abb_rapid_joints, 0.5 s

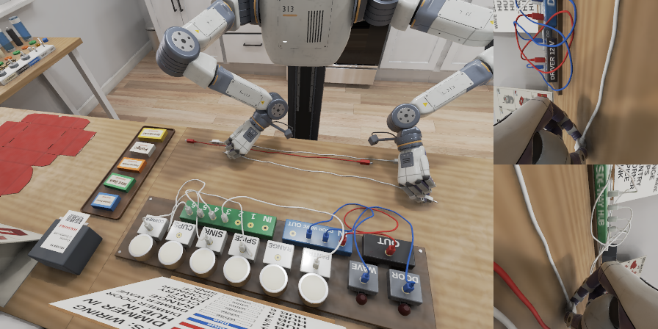R joints 94 15 -133 119 54 -106 104, 425 -200 813, -9 -71 -69, 99 -13 0, 0, tips 14 36 124, 16 58 126, 6 43 68, -10 40 60, -21 40 55. L joints 67 71 -102 122 2 -69 46, 502 388 812, 26 67 -70, -93 36 0, 3, tips 15 -34 123, 16 -59 124, 7 -45 63, -10 -42 57, -22 -41 51. Torso joints 653. Base. Camera 1011 91 1485, -61 -25 -75, -25 96 -12
T_ROB_R: MoveAbsJ [94.0,14.7,-133.1,118.7,53.7,-105.7,104.0], vmax, fine, tool0;
T_ROB_R: g_MoveTo 0.0;
T_ROB_R: Set_thumb [14.4,36.1,124.1];
T_ROB_R: Set_index [15.7,58.1,126.1];
T_ROB_R: Set_middle [6.4,43.4,68.4];
T_ROB_R: Set_ring [-9.6,40.1,60.5];
T_ROB_R: Set_little [-20.6,39.7,54.9];
T_ROB_L: MoveAbsJ [66.7,70.6,-102.3,121.8,2.4,-69.4,46.1], vmax, fine, tool0;
T_ROB_L: g_MoveTo 2.6;
T_ROB_L: Set_thumb [15.1,-34.4,122.8];
T_ROB_L: Set_index [16.2,-59.0,124.0];
T_ROB_L: Set_middle [6.7,-45.1,62.8];
T_ROB_L: Set_ring [-10.0,-41.9,56.6];
T_ROB_L: Set_little [-21.7,-41.5,51.2];
Set_torso [652.9];
Set_base [0.0,0.0,0.0];

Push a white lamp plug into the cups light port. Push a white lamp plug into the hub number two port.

T_ROB_R: MoveAbsJ [94.0,14.8,-133.1,118.6,53.7,-105.4,103.8], vmax, fine, tool0;
T_ROB_R: Set_thumb [17.4,55.1,117.1];
T_ROB_R: Set_index [19.7,37.1,117.1];
T_ROB_R: Set_middle [6.5,44.0,63.6];
T_ROB_R: Set_ring [-10.0,41.4,56.8];
T_ROB_R: Set_little [-20.9,40.2,52.3];
T_ROB_L: MoveAbsJ [66.7,70.5,-102.3,121.6,2.4,-69.3,46.2], vmax, fine, tool0;
T_ROB_L: g_MoveTo 0.5;
T_ROB_L: Set_thumb [15.7,-38.7,121.8];
T_ROB_L: Set_index [17.0,-54.6,122.9];
T_ROB_L: Set_middle [6.6,-44.9,63.4];
T_ROB_L: Set_ring [-10.1,-43.0,56.1];
T_ROB_L: Set_little [-21.0,-40.7,51.8];
